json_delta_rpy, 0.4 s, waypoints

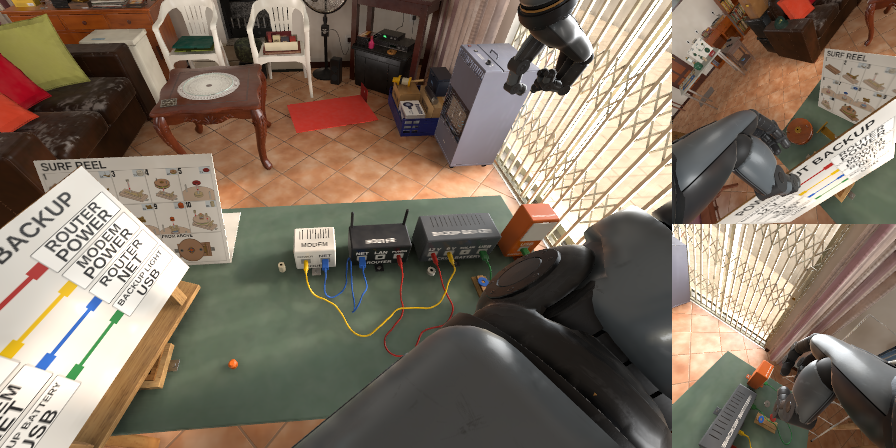R 328 -596 463, 9 -1 -100, -52 -85 -4, 6, tips 17 30 108, 25 62 109, 6 44 75, -13 40 66. L 552 235 442, -20 -17 -97, -73 -63 26, 40, tips 17 -18 124, 26 -75 124, 6 -75 124, -15 -75 121. Base. Head -35 50. Camera 113 -44 705, 53 -37 -77, -57 -82 0

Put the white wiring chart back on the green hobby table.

{"right": {"position": {"x": -0.2, "y": 0.4, "z": -1.3}, "thumb": {"thumb_x": 0.3, "thumb_y": -0.6, "thumb_z": -0.3}, "index": {"index_x": -0.1, "index_y": 0.6, "index_z": 0.1}, "middle": {"middle_x": 0.0, "middle_y": 0.0, "middle_z": 0.1}, "ring": {"ring_x": -0.2, "ring_y": 0.7, "ring_z": -0.2}}, "left": {"position": {"x": -2.1, "y": 1.6, "z": -6.5}, "thumb": {"thumb_x": 0.4, "thumb_y": 0.1, "thumb_z": -0.2}, "index": {"index_x": -0.2, "index_y": -0.1, "index_z": 0.0}, "middle": {"middle_x": 0.0, "middle_y": 0.7, "middle_z": 0.1}, "ring": {"ring_x": -0.3, "ring_y": 0.2, "ring_z": 0.0}}, "base": {"forward": -0.1, "left": 0.0, "turn_left": 0.0}, "head": {"pan": 0.1, "tilt": 0.0}}
